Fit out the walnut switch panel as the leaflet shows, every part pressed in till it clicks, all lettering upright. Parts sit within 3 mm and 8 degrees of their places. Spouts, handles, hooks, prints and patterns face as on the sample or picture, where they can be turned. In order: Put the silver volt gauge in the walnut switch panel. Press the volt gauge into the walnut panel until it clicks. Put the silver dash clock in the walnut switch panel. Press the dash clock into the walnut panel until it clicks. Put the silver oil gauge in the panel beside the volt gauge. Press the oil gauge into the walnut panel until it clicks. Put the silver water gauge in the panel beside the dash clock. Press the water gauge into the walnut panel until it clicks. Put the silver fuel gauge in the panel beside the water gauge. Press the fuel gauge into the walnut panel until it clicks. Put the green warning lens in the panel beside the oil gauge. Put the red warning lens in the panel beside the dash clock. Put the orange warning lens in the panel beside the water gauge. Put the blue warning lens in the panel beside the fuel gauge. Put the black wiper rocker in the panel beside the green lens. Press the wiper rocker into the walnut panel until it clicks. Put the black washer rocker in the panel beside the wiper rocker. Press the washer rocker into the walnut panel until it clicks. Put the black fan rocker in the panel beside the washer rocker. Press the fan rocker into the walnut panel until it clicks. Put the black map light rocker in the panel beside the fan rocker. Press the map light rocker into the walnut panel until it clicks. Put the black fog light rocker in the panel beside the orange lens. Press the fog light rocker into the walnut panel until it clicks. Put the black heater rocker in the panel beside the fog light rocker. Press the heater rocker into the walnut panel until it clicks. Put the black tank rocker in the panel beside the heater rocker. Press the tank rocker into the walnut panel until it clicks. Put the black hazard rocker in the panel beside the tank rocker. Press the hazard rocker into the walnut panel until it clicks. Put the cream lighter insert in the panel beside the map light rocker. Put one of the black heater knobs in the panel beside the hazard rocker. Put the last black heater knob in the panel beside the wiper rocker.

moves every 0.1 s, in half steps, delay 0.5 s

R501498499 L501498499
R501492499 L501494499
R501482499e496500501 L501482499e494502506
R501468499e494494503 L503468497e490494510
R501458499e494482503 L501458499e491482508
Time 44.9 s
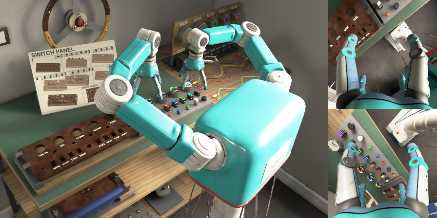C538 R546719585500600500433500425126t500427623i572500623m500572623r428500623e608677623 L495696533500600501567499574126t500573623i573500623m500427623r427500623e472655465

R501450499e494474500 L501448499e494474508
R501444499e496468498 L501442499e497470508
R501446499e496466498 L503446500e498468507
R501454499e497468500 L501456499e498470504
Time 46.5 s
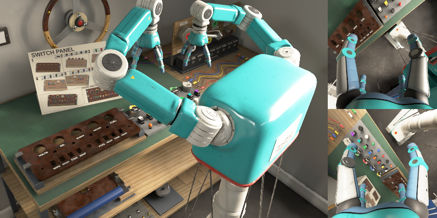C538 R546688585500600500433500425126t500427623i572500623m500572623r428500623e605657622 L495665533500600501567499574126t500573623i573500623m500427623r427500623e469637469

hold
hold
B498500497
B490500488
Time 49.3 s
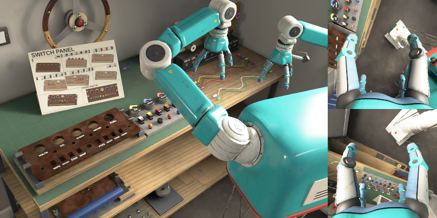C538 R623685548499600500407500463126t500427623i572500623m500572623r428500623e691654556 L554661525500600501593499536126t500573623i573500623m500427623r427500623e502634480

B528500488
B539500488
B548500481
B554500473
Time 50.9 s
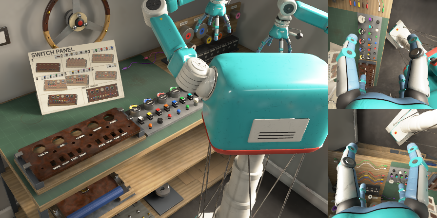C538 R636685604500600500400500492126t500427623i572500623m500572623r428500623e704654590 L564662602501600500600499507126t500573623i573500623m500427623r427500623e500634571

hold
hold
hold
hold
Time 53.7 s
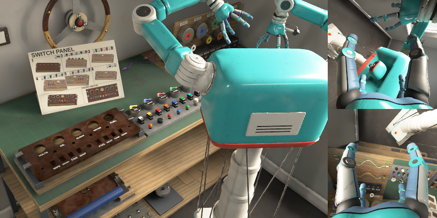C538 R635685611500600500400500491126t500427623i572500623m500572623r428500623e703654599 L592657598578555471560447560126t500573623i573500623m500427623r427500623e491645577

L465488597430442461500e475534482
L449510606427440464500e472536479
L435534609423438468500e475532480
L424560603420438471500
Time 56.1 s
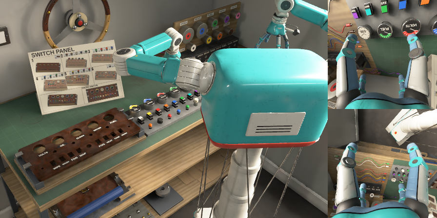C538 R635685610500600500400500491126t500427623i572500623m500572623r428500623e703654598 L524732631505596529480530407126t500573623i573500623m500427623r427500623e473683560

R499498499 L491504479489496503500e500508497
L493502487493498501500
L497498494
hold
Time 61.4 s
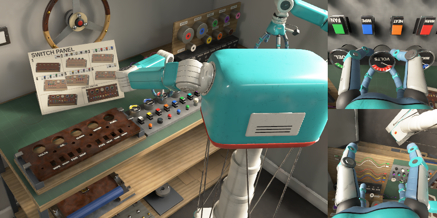C538 R635685611500600500400500491126t500427623i572500623m500572623r428500623e703655598 L514762617500600500494500400052t500532623i533500623m500467623r468500623e476700555

L427478432
L427480434
L427480434
L428480433
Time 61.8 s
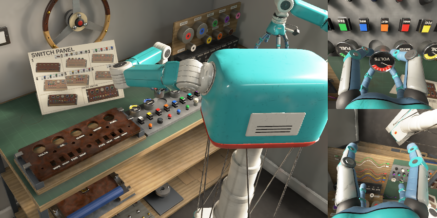C538 R635685611500600500400500491126t500427623i572500623m500572623r428500623e703655598 L508750612500600500494500400052t500532623i533500623m500467623r468500623e469693550

L428480433
L425480433
L427480434
L425480433
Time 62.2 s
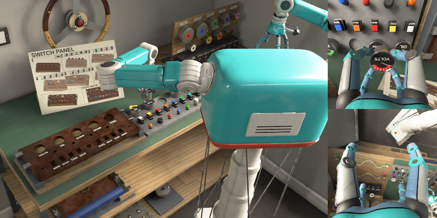C538 R634685611500600500400500491126t500427623i572500623m500572623r428500623e703655598 L492745598500600501494501400052t500532623i533500623m500467623r468500623e459682533

L425480433
L427480434
L432482440
L441482449
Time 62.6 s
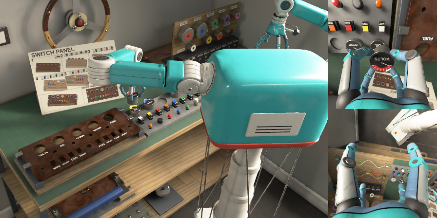C538 R634685610500600500400500491126t500427623i572500623m500572623r428500623e703655598 L476741584500600501494501400052t500532623i533500623m500467623r468500623e455666517

L465488469
hold
L500496497
hold
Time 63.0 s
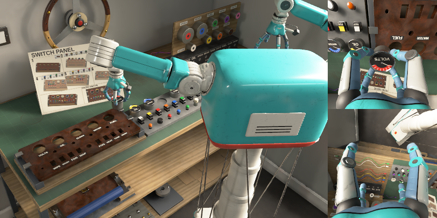C538 R634685610500600500400500491126t500427623i572500623m500572623r428500623e703655599 L459737569500600501494501400052t500532623i533500623m500467623r468500623e459642509

R501498499 L501498499
R501508499e499518501 L500508500e496518493
R500524497e496542504 L499522499e495534491
R500534497e494554506 L501532499e497542494
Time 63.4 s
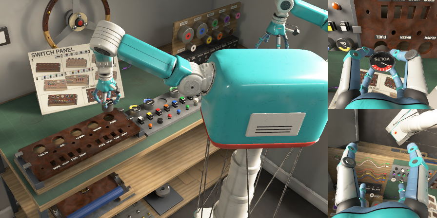C538 R634685610500600500400500491126t500427623i572500623m500572623r428500623e703655599 L451735562500600501494501400052t500532623i533500623m500467623r468500623e463632509

R500532500e496550504 L501532499e499538496
R501520499e494536503 L501522499i474499490r525499490e500528497
R500506497e497518503 Le499512496
Li474499490r525499490
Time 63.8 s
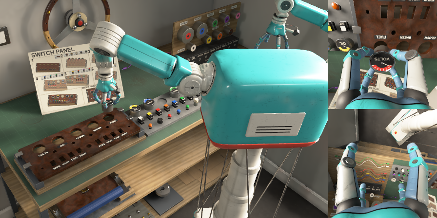C538 R635687610500600500400500491126t500427623i572500623m500572623r428500623e702659599 L451737562500600501494501400052t500532623i533500623m500467623r468500623e462636508

Li474499490r525499490
Li474499490r525499490
Li474499490r525499490
Lt500482494i474499490m499526490r525499490
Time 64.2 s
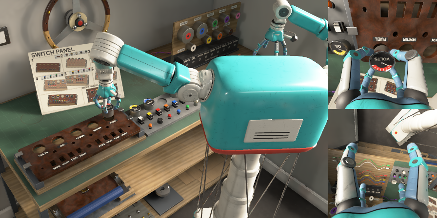C538 R635693611500600500400500491126t500427623i572500623m500572623r428500623e701666599 L451743562500600501494501400052t500532623i533500623m500467623r468500623e462642508

Li474499490m499526490r525499490e504492510
Li474499490m499526490r525499490e508484517
Li474498490m499526490r525498490e509482519
Li474498490m499526490r525498490e511482520
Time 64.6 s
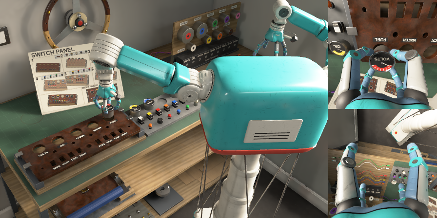C538 R635693610500600500400500491126t500427623i572500623m500572623r428500623e701667600 L451743562500600501494501400052t500532623i533500623m500467623r468500623e462642507

Li474498490m499526490r525498490e512480524
Li474498490m499526490r525498490e516476529
Li474498490m499526490r525498490e519476534
Li474498490m499526490r525498490e520476539
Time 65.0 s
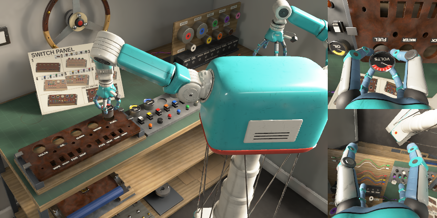C538 R635693610500600500400500491126t500427623i572500623m500572623r428500623e701667600 L451743562500600501494501400052t500532623i533500623m500467623r468500623e463641509

Li474498490m499526490r525498490e520478539
Li474498490m499526490r525498490e523480539
L500496497i474498490m499526490r525498490e523482539
Li474498490m499526490r525498490e522484537
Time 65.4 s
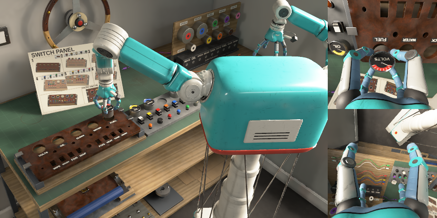C538 R635693610500600500400500491126t500427623i572500623m500572623r428500623e701667600 L451743562500600501494501400052t500532623i533500623m500467623r468500623e465636515

Li474498490m499526490r525498490e522488535
Li474498490m499526490r525498490e518492527
Li474498490m499526490r525498490
Li474498490m499526490r525498490
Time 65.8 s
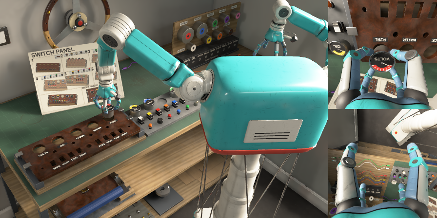C538 R635693610500600500400500491126t500427623i572500623m500572623r428500623e701667600 L451743562500600501493501400052t500532623i533500623m500467623r468500623e470631523

Li474498490m499526490r525498490
Li474498490m499526490r525498490
Li474498490m499526490r525498490
L482498495i474498490m499526490r525498490
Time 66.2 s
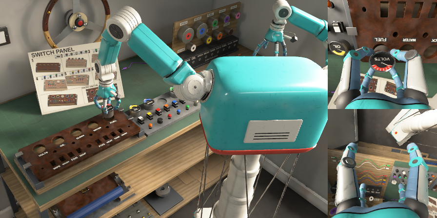C538 R635693610500600500400500491126t500427623i572500623m500572623r428500623e701667600 L451743562500600501493501400052t500532623i533500623m500467623r468500623e475628531

L449498487i474498490m499526490r525498490e470522462
L423496482i474498490m499526490r525498490e454538439
L410496478i474498490m499526490r525498490e454548434
L409498473501500501500i474498490m499526490r525498490
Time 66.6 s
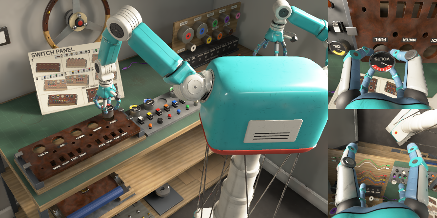C538 R635693610500600500400500491126t500427623i572500623m500572623r428500623e701667600 L451743562500600501493501400052t500532623i533500623m500467623r468500623e475628531

L410498469i474498490m499526490r525498490
L412496465i474498490m499526490r525498490
L415498457i474498490m499526490r525498490
L421498448i474498490m499526490r525498490
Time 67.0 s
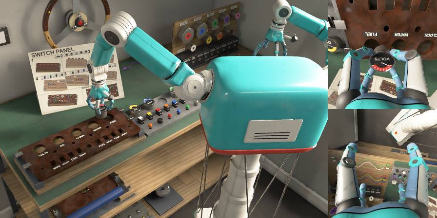C538 R635693610500600500400500491126t500427623i572500623m500572623r428500623e701667600 L441743560500600501493501400052t500532623i533500623m500467623r468500623e469633523

L425496441i474498490m499526490r525498490
L432496435i474498490m499526490r525498490
L438498426501500501500i474498490m499526490r525498490
L446498419i474498490m499526490r525498490
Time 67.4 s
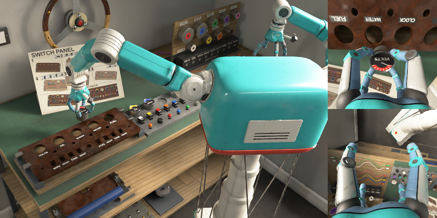C538 R635693610500600500400500491126t500427623i572500623m500572623r428500623e701667600 L421743554500600501494501400052t500532623i533500623m500467623r468500623e462644513

L454496417i474498490m499526490r525498490
L460496414i474498490m499526490r525498490
L461496413i474498490m499526490r525498490e494532470
L467502418i474497490m499526490r525497490e495540463
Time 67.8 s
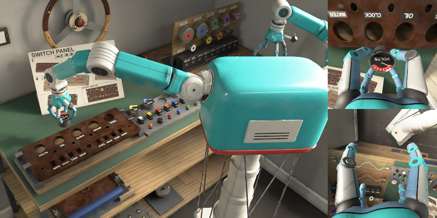C538 R635693610500600500400500491126t500427623i572500623m500572623r428500623e701667600 L405743541500600502494501400052t500532623i533500623m500467623r468500623e458652508

L475510433i474497490m498526490r525497490e497546465
L486512459i474497490m498526490r525497490e496540476
L493506481i474497489m498526489r525497490e500522486
L497500497i474497489m498526489r525497490
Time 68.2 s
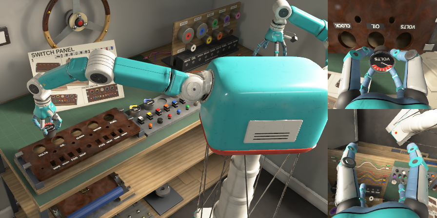C538 R635693610500600500400500491126t500427623i572500623m500572623r428500623e701667600 L394743523499600502494502400052t500532623i533500623m500467623r468500623e457657504

L500498500i474497490m498526490r525497490
Li474497490m498526490r525497490
Li474497490m498526490r525497490
Li474497490m498526490r525497490
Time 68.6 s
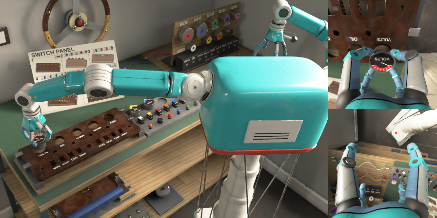C538 R635693610500600500400500491126t500427623i572500623m500572623r428500623e701667600 L389745508499600502494502400052t500532623i533500623m500467623r468500623e456666497

L500496500501502501500i474497490m498526490r525497490
Li474497490m498526490r525497490e500506486
Li474497490m498526490r525497490e502514479
L501498499i474497490m498526490r525497490e501518480
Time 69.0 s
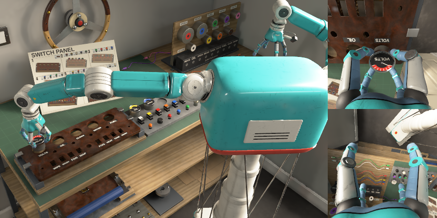C538 R635693610500600500400500491126t500427623i572500623m500572623r428500623e701667600 L388746508499600502494502400052t500532623i533500623m500467623r468500623e456667496

Li474497490m498526490r525497490e502520482
L499496501i474497490m498526490r525497490e502522484
Li474497490m498526490r525497490e502526484
Li474497490m498526490r525497490e502524484
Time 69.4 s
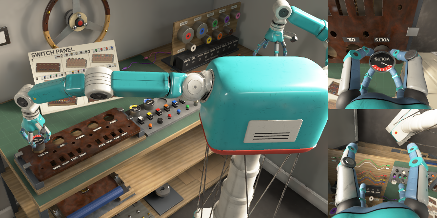C538 R635693610500600500400500491126t500427623i572500623m500572623r428500623e701667600 L388746508499600502493502400052t500532623i533500623m500467623r468500623e456668495

Re500500500 L501498499i474497490m498526490r525497490e503528486
Li474497490m498526490r525497490e503528489
L500496500i474497490m498526490r525497490e502530493
L499494501i474497490m498526490r525497490e506532494
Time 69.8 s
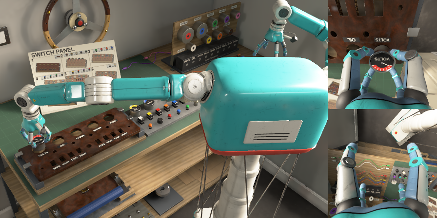C538 R635693610500600500400500491126t500427623i572500623m500572623r428500623e701667600 L388746508499600502493502400052t500532623i533500623m500467623r468500623e457672491

Li474497490m498526490r525497490e506534497
L499496499499500501500i474497490m498526490r525497490
Li474497490m498526490r525497490e500510500
Li474497490m498526490r525497490
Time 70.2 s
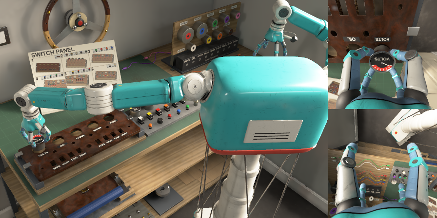C538 R635693610500600500400500491126t500427623i572500623m500572623r428500623e701667600 L388746508499600502494502400052t500532623i533500623m500467623r468500623e457678488

Li474497490m498526490r525497490
Li474497490m498526490r525497490
Li474497490m498526490r525497490
L500504500i474497490m498526490r525497490
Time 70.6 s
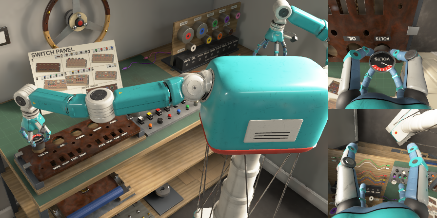C538 R635693610500600500400500491126t500427623i572500623m500572623r428500623e701666599 L388746508499600502494502400052t500532623i533500623m500467623r468500623e458684488

L499514501497502497500i474497490m498526490r525497490
L500516500i474497490m498526490r525497490
L500510503499500499500i474497490m498526490r525497490
L501508499i474497490m498526490r525497490
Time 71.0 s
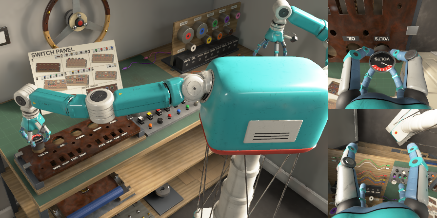C538 R635693610500600500400500491126t500427623i572500623m500572623r428500623e701667600 L388746508499600502494502400052t500532623i533500623m500467623r468500623e458684487

L501508499i474497490m498526490r525497490
Li474497490m498526490r525497490
L500500500i474497490m498526490r525497490
Li474497490m498526490r525497490
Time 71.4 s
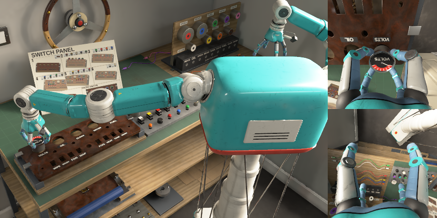C538 R634693610500600500400500491126t500427623i572500623m500572623r428500623e701667600 L388749508500600500493500400052t500532623i533500623m500467623r468500623e458686490

Li474497490m498526490r525497490
Li474497490m498526490r525497490
L499508499i474497490m498526490r525497490
L499524499i474497490m498526490r525497490
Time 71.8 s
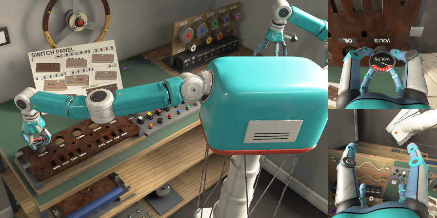C538 R635693610500600500400500491126t500427623i572500623m500572623r428500623e701667600 L388751508501600500493500400052t500532623i533500623m500467623r468500623e458687491

L500528500i474497490m498526490r525497490
L501520499i474497490m498526490r526497490
L501510499i474497490m498526490r525497490
Li474497490m498526490r526497490
Li474497490m498526490r526497490
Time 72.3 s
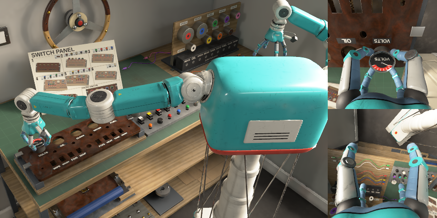C538 R635693610500600500400500491126t500427623i572500623m500572623r428500623e701667600 L388753508501600500493500400052t500532623i533500623m500467623r468500623e458688492

Li474497490m497526490r526497490
Lt500483494i475498490m498525490r524498490
Lt500492498i487498497m499513497r512498497
Lt500501500i500500501m500500501r500500501
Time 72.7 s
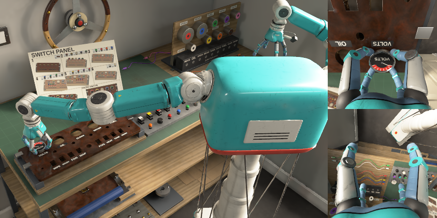C538 R635693610500600500400500491126t500427623i572500623m500572623r428500623e701667600 L388757508501600500493500400052t500532623i533500623m500467623r468500623e458691493

L499494499t500502500i501500500m500499500r499500500
Lt500502500i502500500m500498500r498500500
L500490500t500503500i503500499m500497499r497500499
L501482499
L501480499r497500500
L501484499t500501500i501500500m500499500
Lt500501500
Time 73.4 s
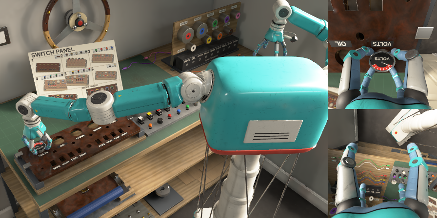C538 R635693610500600500400500491126t500427623i572500623m500572623r428500623e701667600 L388757508501600500493500400056t500534623i535500624m500466624r466500623e458691494

L500496500
Lm500499500r499500500
hold
Lt500499500m500500501r501500500
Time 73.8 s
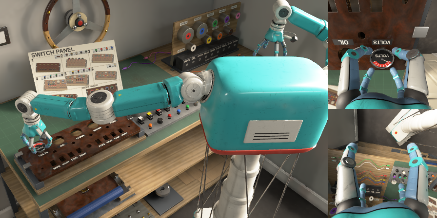C538 R635693610500600500400500491126t500427623i572500623m500572623r428500623e701667600 L388754508500600500493500400061t500537623i537500623m500463623r464500623e458689492

Lt500491500i491500500m500509500r509500500
L499498499t500488500i489500500m500512500r512500500
L497498500t500490500i489500500m500511500r511500500
Lt500496499i494500499m500507499r506500499
L500500500t500488495i482500493m500518493r518500493
Lt500497499i496500499m500505499r505500499
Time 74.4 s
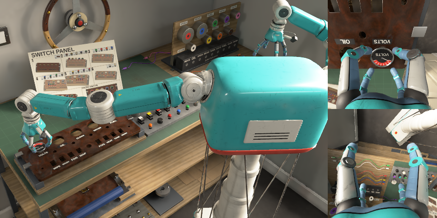C538 R635693610500600500400500491126t500427623i572500623m500572623r428500623e701667600 L388753508501600500493500400062t500538623i538500623m500462623r462500623e458689492

L501502499t500490497i487500495m500514495r514500495
Lt500505503i507500504m500493504r493500504
L500502497m500492503r492500503
L499506499
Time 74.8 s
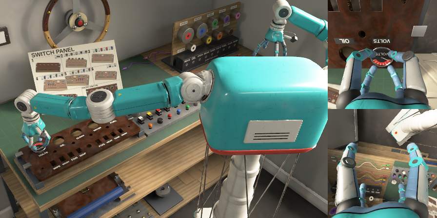C538 R635693610500600500400500491126t500427623i572500623m500572623r428500623e701667600 L388753508501600500493500400039t500526623i527500623m500474623r474500623e458689493

L500514500
L500520500i501500500
L500528500
L500536500i502500501m500498501r498500501
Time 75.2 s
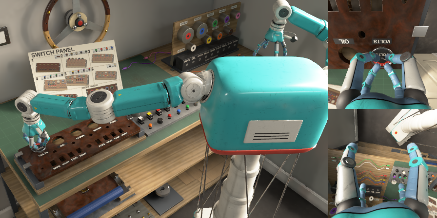C538 R635693610500600500400500491126t500427623i572500623m500572623r428500623e701667600 L388754508501600500493500400020t500518621i517500620m500485620r485500620e458689493

L500538500m500497501
Lt500501501m500497502r497500502
hold
L493506501500500500500t500503501i503500502m500495502r495500502
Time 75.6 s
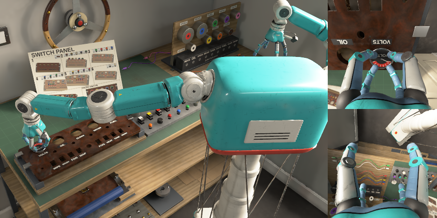C538 R635693610499600500400499491126t500427623i572500623m500572623r428500623e701667600 L388755508500600500493500400034t500524623i524500623m500477622r477500622e457690495

Li504500502
R494496500 Lm500494502r495500501
L501508499t500499500r499500500
Lt500499500r501500499
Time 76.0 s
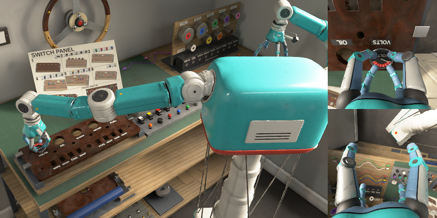C538 R636693610499600500400499491126t500427623i572500623m500572623r428500623e701667600 L388755508500600499493499400034t500524622i524500622m500477622r477500622e457691496

L499506499m500495502
L499504499r502500500
L499502499r501500500
L501500499
